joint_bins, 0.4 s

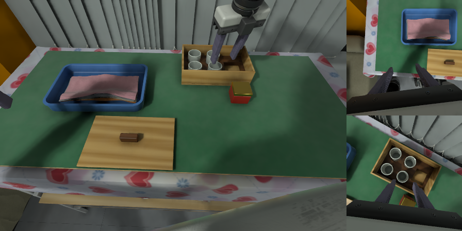R joints 112 43 -114 83 98 -74 32, 587 -285 121, 22 -2 -97, 8 -100 4, 60. L joints 87 63 -61 112 90 -107 44, 443 314 198, 19 -1 -98, -5 -100 0, 80. Torso joints 396. Base. Head -12 53. Camera 142 -16 457, 58 -13 -80, -22 -98 0

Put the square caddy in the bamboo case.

133 138 126 136 137 122 71 126 129 128 128 128 129 127 128 159 126 128 128 128 128 128
